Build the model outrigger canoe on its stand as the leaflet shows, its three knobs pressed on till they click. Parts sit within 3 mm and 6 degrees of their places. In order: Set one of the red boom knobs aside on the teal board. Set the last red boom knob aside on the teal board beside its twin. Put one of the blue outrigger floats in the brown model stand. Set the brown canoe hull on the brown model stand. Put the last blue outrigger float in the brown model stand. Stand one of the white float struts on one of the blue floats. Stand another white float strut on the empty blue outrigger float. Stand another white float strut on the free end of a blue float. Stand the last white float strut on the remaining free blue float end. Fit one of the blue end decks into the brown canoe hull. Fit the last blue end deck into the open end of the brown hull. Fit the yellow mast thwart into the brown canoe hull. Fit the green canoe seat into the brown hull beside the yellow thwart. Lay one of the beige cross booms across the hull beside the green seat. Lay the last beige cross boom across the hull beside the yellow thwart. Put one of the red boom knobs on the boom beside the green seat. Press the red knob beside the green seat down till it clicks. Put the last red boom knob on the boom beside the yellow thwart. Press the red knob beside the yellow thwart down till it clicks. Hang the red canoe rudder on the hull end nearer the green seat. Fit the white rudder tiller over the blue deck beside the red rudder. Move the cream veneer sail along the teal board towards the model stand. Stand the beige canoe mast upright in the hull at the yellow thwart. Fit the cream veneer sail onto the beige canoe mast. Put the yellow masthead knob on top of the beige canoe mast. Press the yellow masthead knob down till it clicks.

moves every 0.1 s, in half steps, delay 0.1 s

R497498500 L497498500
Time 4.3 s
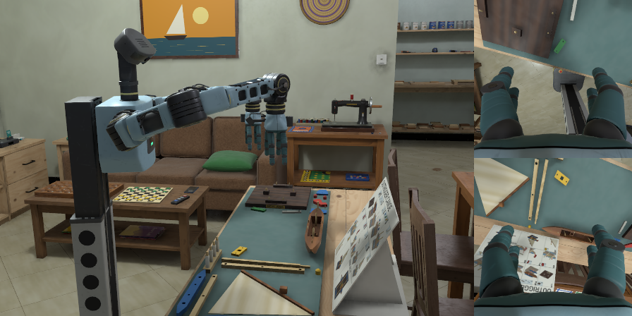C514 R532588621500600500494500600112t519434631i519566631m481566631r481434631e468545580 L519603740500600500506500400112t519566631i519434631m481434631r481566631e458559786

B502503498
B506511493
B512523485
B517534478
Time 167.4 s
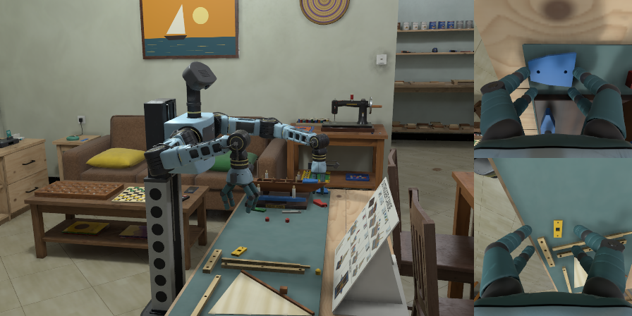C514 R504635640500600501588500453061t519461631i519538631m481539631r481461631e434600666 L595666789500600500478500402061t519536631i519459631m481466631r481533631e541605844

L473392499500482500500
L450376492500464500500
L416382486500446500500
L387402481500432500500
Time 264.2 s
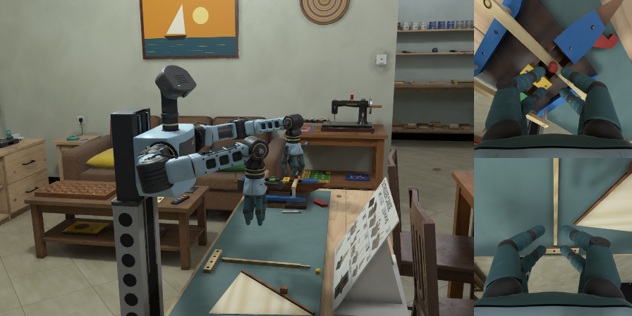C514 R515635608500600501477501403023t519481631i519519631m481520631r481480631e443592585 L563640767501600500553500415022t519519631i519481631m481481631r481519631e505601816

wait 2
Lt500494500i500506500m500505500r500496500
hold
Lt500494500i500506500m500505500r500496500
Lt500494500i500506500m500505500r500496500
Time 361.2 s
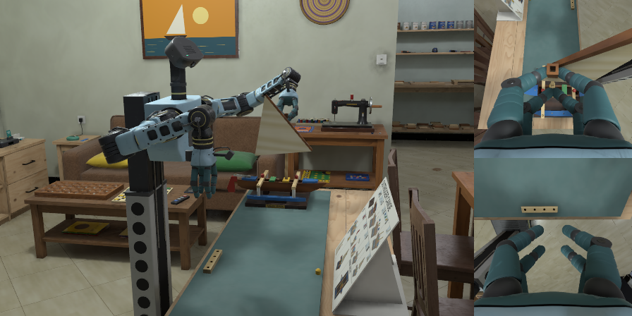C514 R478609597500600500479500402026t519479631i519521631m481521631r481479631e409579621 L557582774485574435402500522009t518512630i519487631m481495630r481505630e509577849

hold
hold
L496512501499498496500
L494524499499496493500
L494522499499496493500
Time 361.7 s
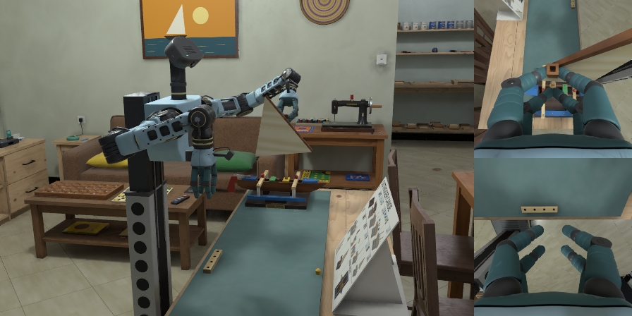C514 R478609597500600500479500402026t519479631i519521631m481521631r481479631e409579621 L557583774486574435402500522009t518512630i519487631m481495630r481505630e509577849

L496514501t500477488i500538473
hold
hold
hold
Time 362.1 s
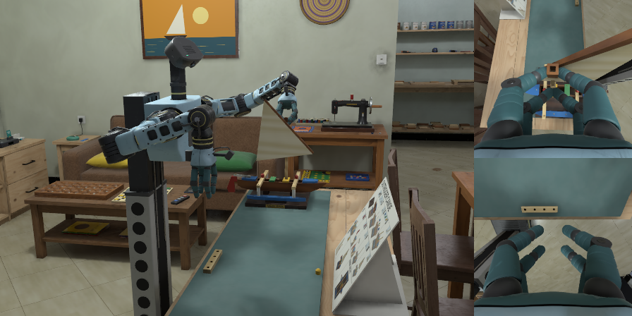C514 R478609597500600500479500402026t519479631i519521631m481521631r481479631e409579621 L556586773489574434402503520009t518512630i519487631m481495630r481505630e507578851

hold
L497498503
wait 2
L498500504
L501504507
L500506510
L500508513
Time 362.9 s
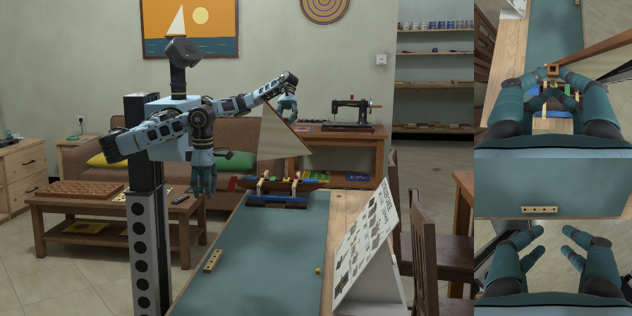C514 R478609597500600500479500402026t519479631i519521631m481521631r481479631e409579621 L556586774489575434402503520009t518512630i519487631m481495630r481505630e507578851

L499506514
L499506514
L499508511
L501512507
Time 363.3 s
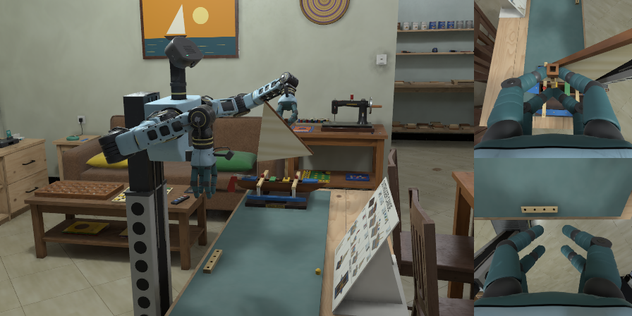C514 R478609597500600500479500402026t519479631i519521631m481521631r481479631e409579621 L557587776489574434402503520009t518512630i519487631m481495630r481505630e506578852

L499514506e494498505
L500514503e494496505
L498512501
L497514500
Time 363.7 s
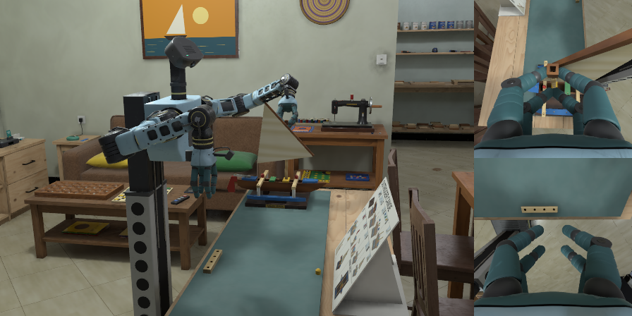C514 R478609597500600500479500402026t519479631i519521631m481521631r481479631e409578621 L557589776489575434402503520009t518512630i519487631m481495630r481505630e505578853

L497514500
L497514503
L497514503
L498514501
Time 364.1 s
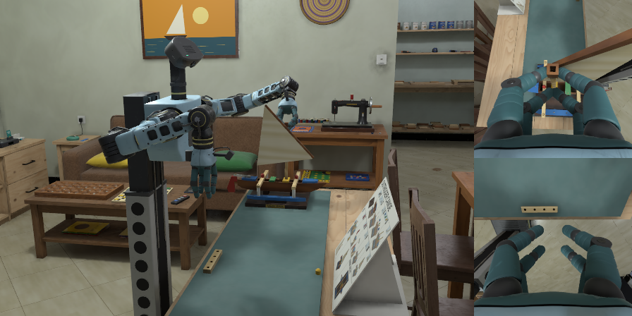C514 R478609597500600500479500402026t519479631i519521631m481521631r481479631e409578621 L557592776489575434402503520009t518512630i519487631m481495630r481505630e504578853

L498514501
L498514501
L498514501
L497514503
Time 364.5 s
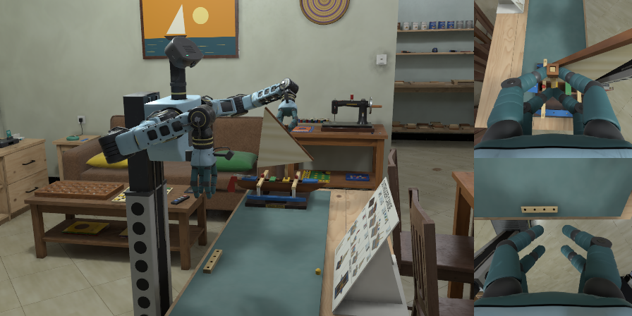C514 R478609597500600500479500402026t519479631i519521631m481521631r481479631e409578621 L557594776489574434402503520009t518512630i519487631m481495630r481505630e504579853

L497512503
L498510501
L498508501
hold
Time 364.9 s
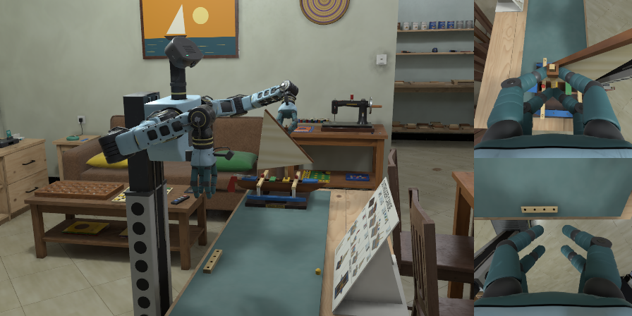C514 R478609597500600500479500402026t519479631i519521631m481521631r481479631e409578621 L557596776489574434402503520009t518512630i519487631m481495630r481505630e503579854

hold
L498500501
Lt500478489i500539472
hold
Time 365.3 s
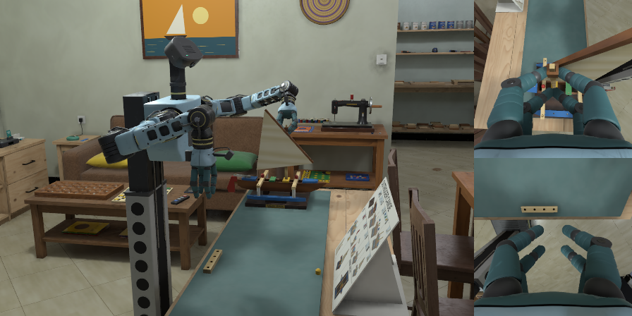C514 R478609597500600500479500402026t519479631i519521631m481521631r481479631e409578621 L557596776489574434402504520009t519512630i519487631m481495630r481505630e503579854

hold
L498500501
hold
Lt500485493i500528484m500523485r500477485
Lt500496498i500507497m500506497r500494497
Lt500502500i500498500m500498500r500502500
Lt500503500i500496500m500497500r500503500
Lt500506500i500494500m500492500r500508500
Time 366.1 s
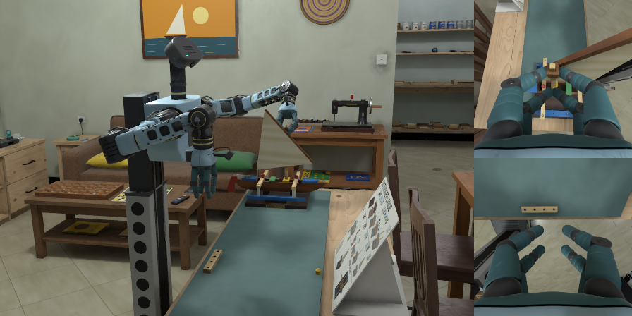C514 R478609597500600500479500402026t519479631i519521631m481521631r481479631e409578621 L557596776489574434402503520012t519514630i519486631m481494630r481506630e503579854

Lt500510500i500492499m500488500r500513500
Lt500506501i500495500m500488501
Lt500502501i500498500
L498494504r500504500
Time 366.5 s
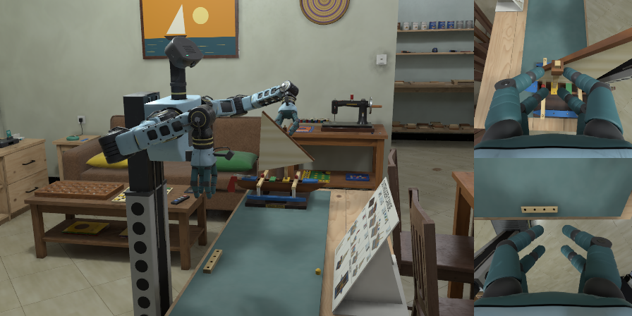C514 R478609597500600500479500402026t519479631i519521631m481521631r481479631e409578621 L557597776489574434402503520028t519522631i519479631m481484631r481517631e503579854

L500480516
L500464526
L502452532
L501452533
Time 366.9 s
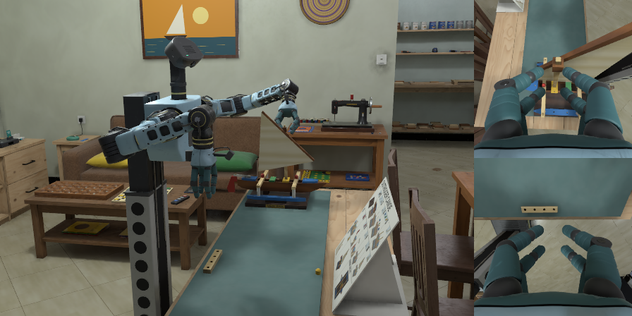C514 R478609597500600500479500402026t519479631i519521631m481521631r481479631e409578621 L557594778489574434402504520027t519522631i519479631m481480631r481520631e503579854

L501460527
L499474518
L500486510
hold
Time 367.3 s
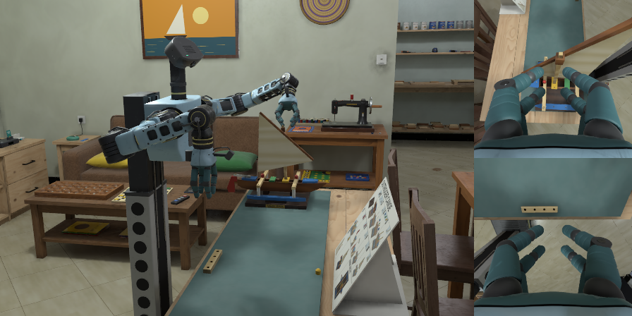C514 R478609597500600500479500402026t519479631i519521631m481521631r481479631e409578621 L558587782489574434402504520027t519521631i519479631m481480631r481520631e503577854

hold
hold
L487498531501494504500
L472500564502490509500
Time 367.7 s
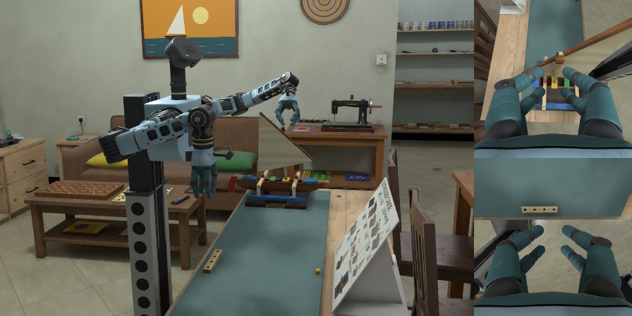C514 R478609597500600500479500402026t519479631i519521631m481521631r481479631e409578621 L558587783489574434402503520027t519521631i519479631m481480631r481520631e503577854

L443504598501484514500
L411508613502480519500
L380514605504478520500
L356518586503476523500
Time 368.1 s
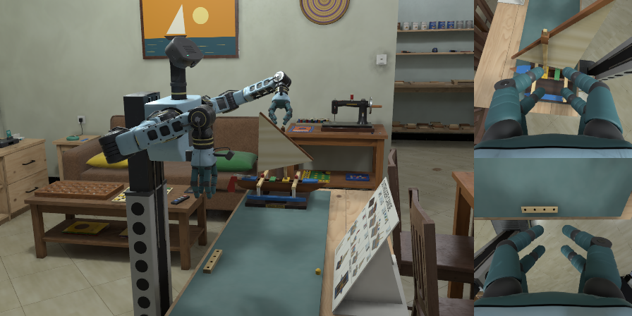C514 R478609597500600500479500402026t519479631i519521631m481521631r481479631e409578621 L549588798490574434401496510026t519521631i519479631m481480631r481520631e492575861

L341520567503478523500e308438524
L336522555503478523500e309446500
L346522548502480522500
L359520542502482519500
